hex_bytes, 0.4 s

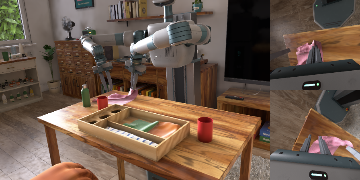R -206 408 1489, 21 97 -12, 91 -24 -33, 34. L -35 385 1381, -16 95 26, 77 28 -58, 2. Base. Camera 460, -2 28 96, 100 6 0

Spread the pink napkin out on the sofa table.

7E68C98348B28127D6BBF8008277F1866809553FFF800800800
